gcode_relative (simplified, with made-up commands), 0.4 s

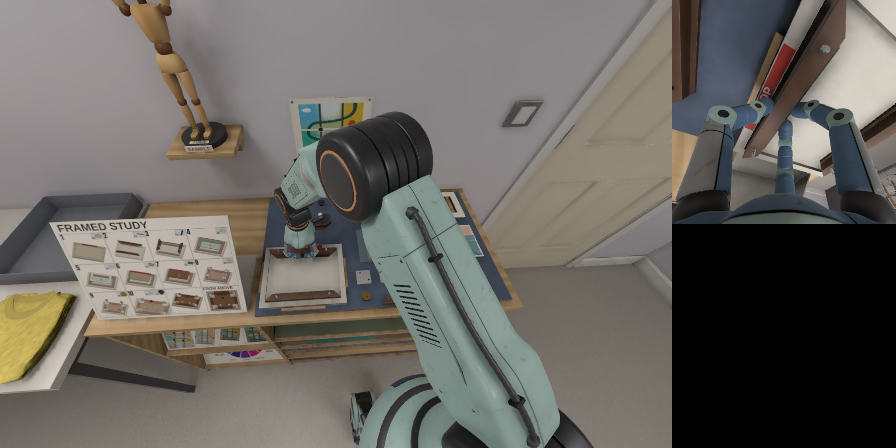R 464 282 46, -1 2 -100, -100 3 1, 21, tips 0 -22 147, 13 10 145, -14 10 145. Base. Camera 44 205 737, 60 -4 -80, -7 -100 0

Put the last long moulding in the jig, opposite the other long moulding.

G91 G1 X2.4 Y0.0 Z-0.4 A0.0 B0.1 C0.8 S28.4
M100 (thumb) 0.0 -10.0 1.8
M100 (index) 5.0 5.7 0.8
M100 (middle) -5.1 5.8 1.0
